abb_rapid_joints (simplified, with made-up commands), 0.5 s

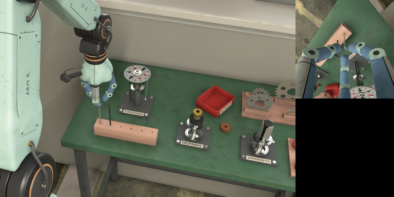R joints 26 10 122 6 39 -20, 332 -171 139, 0 -1 -100, 98 -18 0, 17, tips 0 -16 147, 14 8 147, -14 8 147. Torso joints 246. Camera -463 -165 872, 72 -14 -68, -15 -99 4
MoveAbsJ [26.3,10.0,122.4,6.0,39.4,-20.4], v10, fine, tool0;
g_MoveTo 16.9;
Set_thumb [0.0,-16.5,146.8];
Set_index [14.1,8.5,146.8];
Set_middle [-14.2,8.2,146.7];
Set_torso [246.2];

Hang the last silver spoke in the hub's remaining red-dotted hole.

MoveAbsJ [26.1,12.5,123.3,6.5,36.0,-20.8], v50, fine, tool0;
g_MoveTo 1.3;
Set_thumb [0.0,-8.0,146.8];
Set_index [6.2,3.8,147.1];
Set_middle [-6.4,3.6,147.0];
